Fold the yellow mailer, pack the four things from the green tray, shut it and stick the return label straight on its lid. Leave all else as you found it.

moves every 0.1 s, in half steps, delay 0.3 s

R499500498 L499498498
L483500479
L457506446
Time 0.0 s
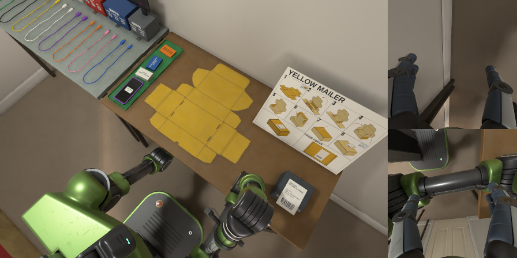C568 R521689242500600500565500576126t500425646i512574647m488574647e548714277 L514842395531588537443548433126t500575645i512426647m488426647e451775321

L432510418
L416514399
L412514394
L410514391
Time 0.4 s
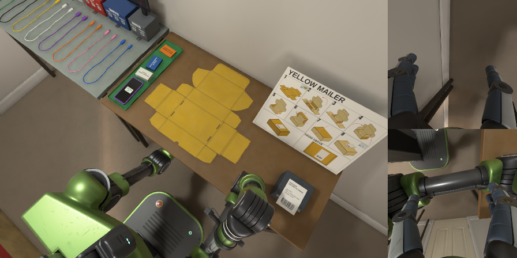C568 R521689242500600500565500576126t500425646i512574647m488574647e548715277 L511843391531588536443548433126t500575645i512426647m488426647e449778318

L410514391
L410514391
L410514391
L410514391
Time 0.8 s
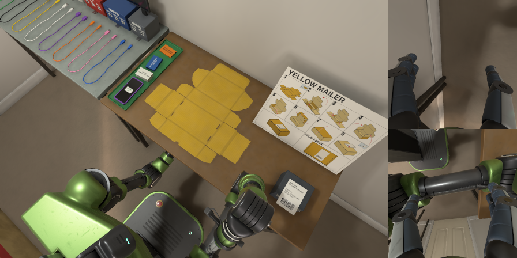C568 R521689242500600500565500576126t500425646i512574647m488574647e548715277 L495845373531588537443548433126t500575645i512426647m488426647e432794298

L410514391
L410516393
L412516394
L412514394
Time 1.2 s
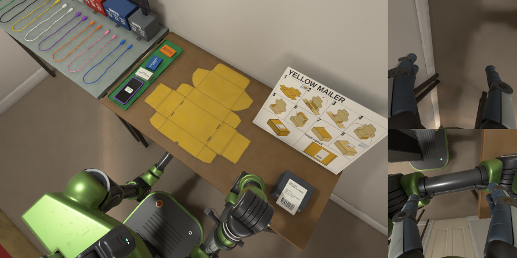C568 R521689242500600500565500576126t500425646i512574647m488574647e548715277 L481848356531588537443548433126t500575645i512426647m488426647e418800282

L412514392
L410514391
L410514391
L412514394
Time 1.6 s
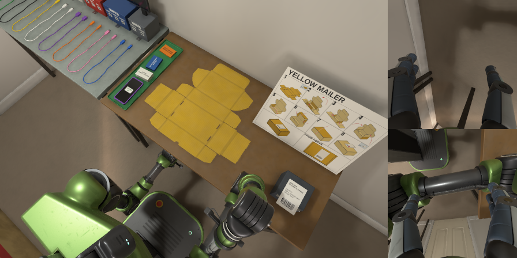C568 R521689242500600500565500576126t500425646i512574647m488574647e548715277 L468850341531588537443548433126t500575645i512426647m488426647e407801269

L412514394
L412514394
L427512413
L454506443
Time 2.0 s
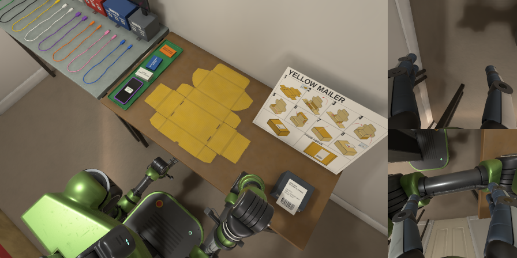C568 R521689242500600500565500576126t500425646i512574647m488574647e548715277 L452853322531588536443548433126t500575645i512426647m488426647e389795248

hold
hold
L499500498
hold
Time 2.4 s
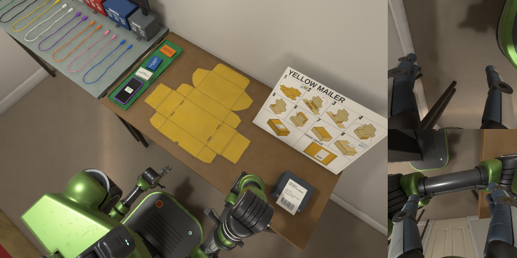C568 R521689242500600500565500576126t500425646i512574647m488574647e548715277 L443854311531588537443548433126t500575645i512426647m488426647e380789237

hold
B498504501
B494516504
B489530508
B484543511
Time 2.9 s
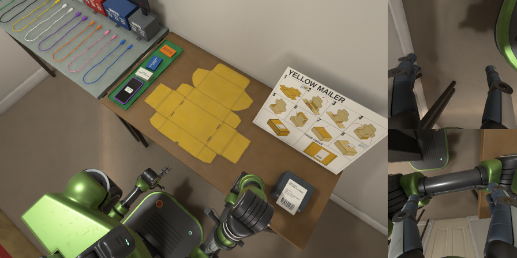C568 R521689242500600500565500576126t500425646i512574647m488574647e548715277 L443854311531588536443548433126t500575645i512426647m488426647e380789237

R491496504 B481551513
B480553514
B482548513
B485540511
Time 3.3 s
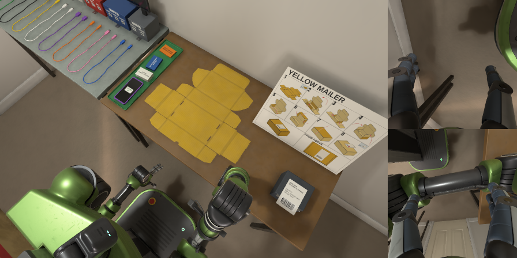C568 R503689250500600500562500578126t500425646i512574647m488574647e529715287 L423854317530588537445548431126t500575645i512426647m488426647e363789241

B490527507
B495512504
hold
hold
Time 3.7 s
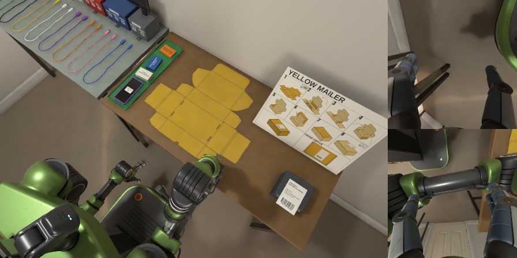C568 R485689258500600500560500580126t500425646i512574647m488574647e512715295 L403854323529588538448548430126t500575645i512426647m488426647e347789245

hold
hold
hold
hold
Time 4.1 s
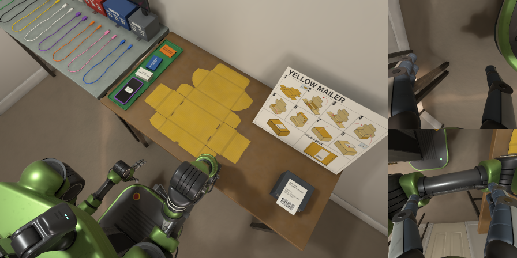C568 R485689259500600500560500580126t500425646i512574647m488574647e509715296 L402854323528588538448548429126t500575645i512426647m488426647e344789245

hold
R499498498 L500498500
R499492498e500494500 L500492500e500494500
R499482498e500484500 L500482500e500484500
R499472498e500474500 L500472500e500472500
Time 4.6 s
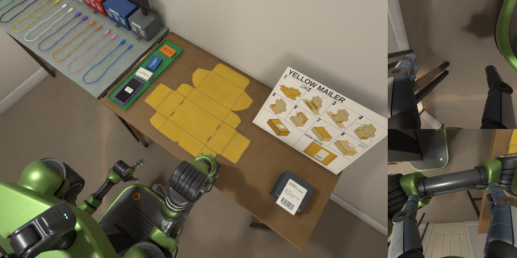C568 R484689259500600500560500580126t500425646i512574647m488574647e509715296 L402854323529588538448548429126t500575645i512426647m488426647e344789245

R499462498e500464500 L500462500e500460500
R498450499e500452500 L500450500e500450500
R500440500e500442500 L500440500e500444500
R500430500e500432500 L499430498e500442500
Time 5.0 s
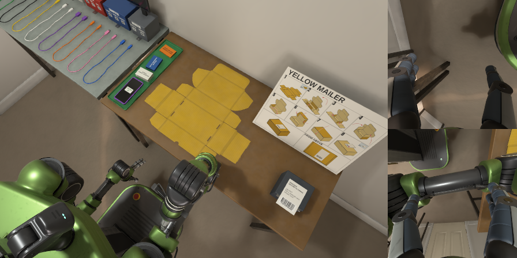C568 R484685259500600500560500580126t500425646i512574647m488574647e509711296 L402851323529588538448548429126t500575645i512426647m488426647e344785245

R501430498e502432501 L499430498e500442500
R499436498e500436500 L499436498e500442500
R499440498e500442500 L500440500e500442500
R499442498e500444500 L500442500e500442500
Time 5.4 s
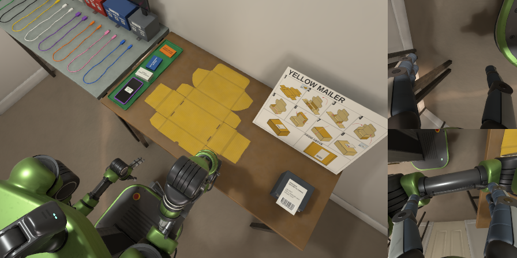C568 R484675259500600500560500580126t500425646i512574647m488574647e509701296 L402841323529588538448548429126t500575645i512426647m488426647e344776245

R499442498e500442500 L500442500e500442500
R499440498e500442500 L500440500e500442500
R499438498e500440500 L500438500e500442500
R499440498e500442500 L500440500e500442500
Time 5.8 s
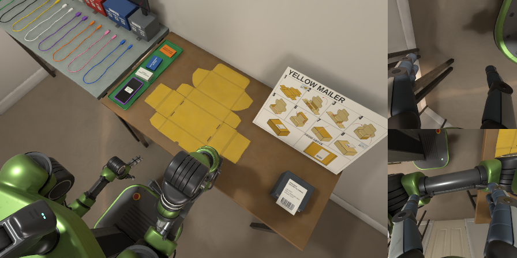C568 R484667259500600500560500580126t500425646i512574647m488574647e509694296 L402832323529588538448548429126t500575645i512426647m488426647e344770245

R499440498e500442500 L501440498e500442500
R499444498e500446500 L499442498e500442500
R499444498e500446500 L499444498e500442500
R499444498e500446500 L498442499e500442500
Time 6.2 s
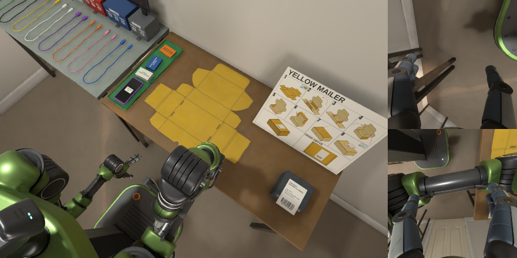C568 R484658259500600500560500580126t500425646i512574647m488574647e509684296 L402823323529588538448548429126t500575645i512426647m488426647e344760245

R500440500e500442500 L500442500e502442501
R500438500e500440500 L500440500e502442501
R498442499e500444500 L500442500e500442500
R499444498e500444500 L500442500e500442500
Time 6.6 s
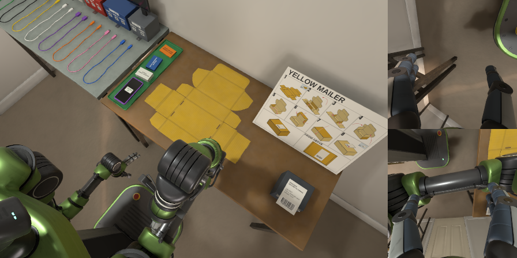C568 R484648259500600500560500580126t500425646i512574647m488574647e509673296 L402813323529588538448548429126t500575645i512426647m488426647e344749245

R499442498e500444500 L500440500e500442500
R499442498e500442500 L501442498e500442500
R499440498e500442500 L499442498e500442500
R499442498e500444500 L499442498e500442500
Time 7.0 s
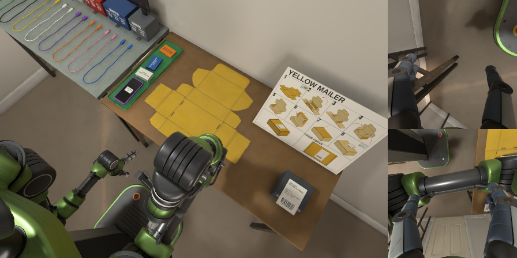C568 R484640259500600500560500580126t500425646i512574647m488574647e509666296 L402805323529588538448548429126t500575645i512426647m488426647e344742245

R499442498e500444500 L498442499e500442500
R499440498e500442500 L500440500e500442500
R499442498e500444500 L500442500e502442501
R499446498e500448500 L500446500e501442502
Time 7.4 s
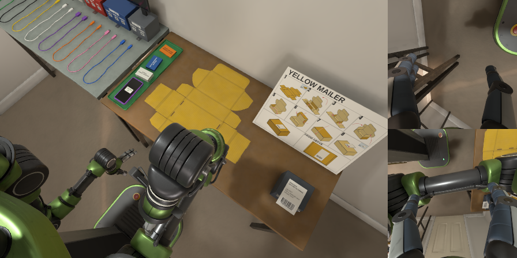C568 R484630259500600500560500580126t500425646i512574647m488574647e509657296 L402795323529588538448548429126t500575645i512426647m488426647e344733245

R499456498e501458498 L501456498e501444502
R499466498 L499466498e500458500
L499478498e500474500
hold
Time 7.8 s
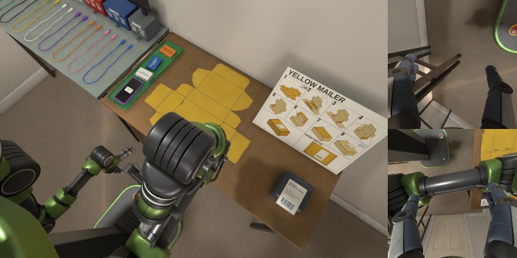C568 R484621259500600500560500580126t500425646i512574647m488574647e509646296 L402786323529588538448548429126t500575645i512426647m488426647e344721245

L500494500
hold
hold
R499494498 L500496500
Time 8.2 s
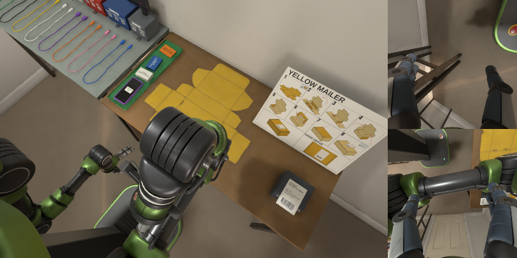C568 R484618259500600500560500580126t500425646i512574647m488574647e509644296 L402783323529588538448548429126t500575645i512426647m488426647e344718245

R499490498e500492500 L499490498e500492500
R499480498e500482500 L499482498e500482500
R499470498e500472500 L499470498e500470500
R499460498e500462500 L500460500e502458501
R499448498e500452500 L500448500e502450501
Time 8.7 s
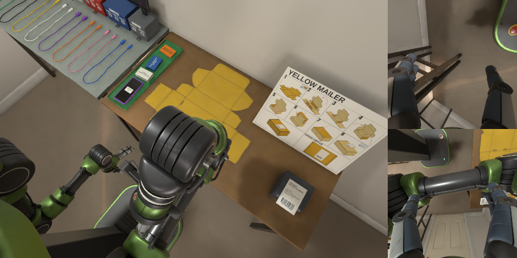C568 R484617259500600500560500580126t500425646i512574647m488574647e509643296 L402782323529588538448548429126t500575645i512426647m488426647e344717245

R501438498e500440500 L500438500e500444500
R501430498e502432501 L499430498e500442500
R499432498e500434500 L499432498e500442500
R499434498e500436500 L499434498e500442500
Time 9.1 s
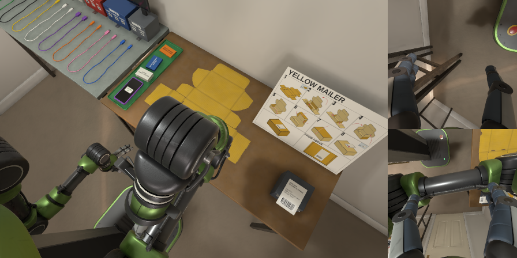C568 R484610259500600500560500580126t500425646i512574647m488574647e509635296 L402775323529588538448548429126t500575645i512426647m488426647e344710245

R499438498e500440500 L500438500e502444501
R499440498e500442500 L500440500e502444501
R499444498e500446500 L500444500e502444501
R499442498e500444500 L499442498e500444500
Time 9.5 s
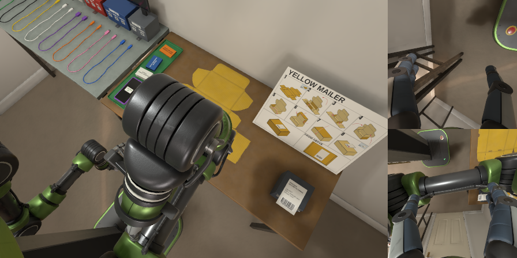C568 R484599259500600500560500580126t500425646i512574647m488574647e509625296 L402764323529588538448548429126t500575645i512426647m488426647e344701245

R499444498e500446500 L499444498e500444500
R499444498e500446500 L499444498e500444500
R499444498e500444500 L500442500e502444501
R499444498e500446500 L500444500e501444502
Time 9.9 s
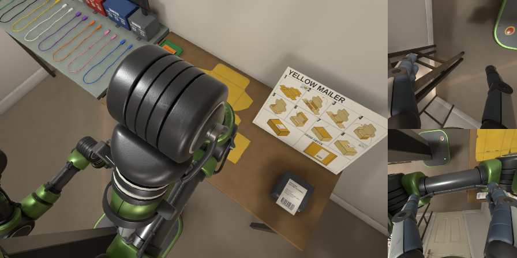C568 R484591259500600500560500580126t500425646i512574647m488574647e509618296 L402757323529588538448548429126t500575645i512426647m488426647e344694245

R499442498e500442500 L500440500e502444501
R499442498e500444500 L499442498e500444500
R499444498e500446500 L499444498e500444500
R499442498e500444500 L499444498e500444500
